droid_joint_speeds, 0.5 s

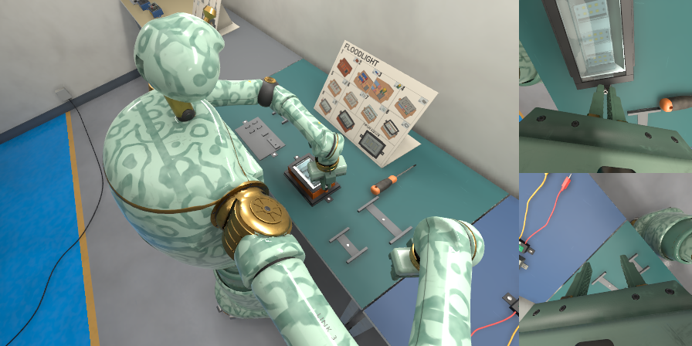R joints 60 99 -63 129 117 -95 3, 307 -429 190, 0 0 -100, -84 54 0, 52. L joints 73 0 -92 91 100 -106 -167, 361 -79 71, 0 -1 -100, 92 -39 1, 8. Torso joints 347. Base. Camera 36 -443 855, 17 57 -81, 84 -51 -18

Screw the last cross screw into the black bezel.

[0.00, 0.00, 0.00, 0.00, 0.00, 0.00, 0.00, 0.53, 0.08, -0.01, -0.09, -0.01, 0.03, 0.11, 1.32, 0.79, 0.000, 0.000, 0.000, 0.000]
